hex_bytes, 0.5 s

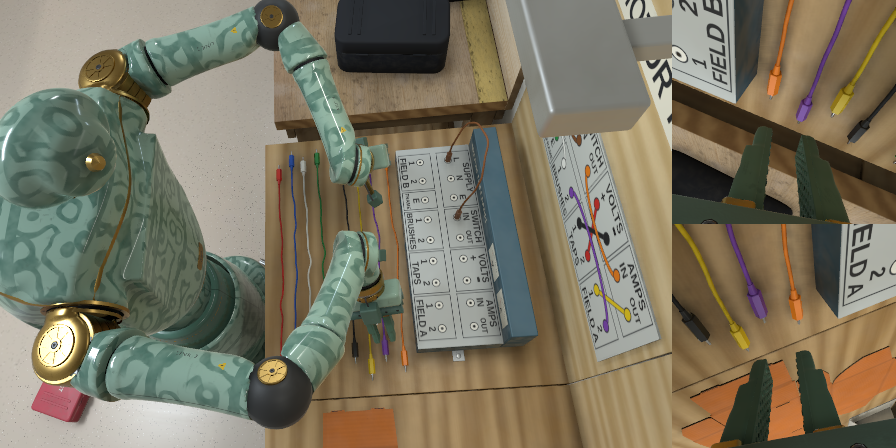R 11 1014 191, 22 83 -52, 97 -22 7, 20. L -6 1014 589, 18 82 55, -97 23 -3, 20. Base. Camera 1109, -7 92 39, 100 8 0

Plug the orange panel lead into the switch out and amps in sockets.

8FE8DC9E67E16B5669D189167449C581F6C0991D18800800800
